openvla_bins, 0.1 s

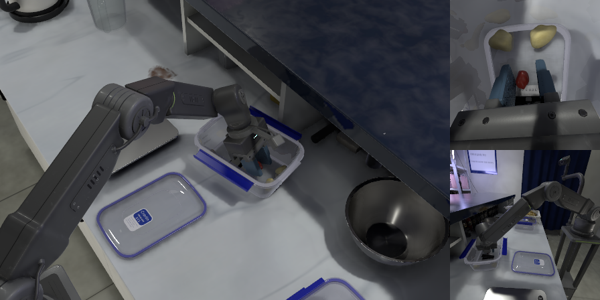R 78 34 1179, 36 77 53, -56 63 -54, 31. Camera 936, -1 -66 -75

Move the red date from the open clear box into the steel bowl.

128 128 128 128 128 128 77
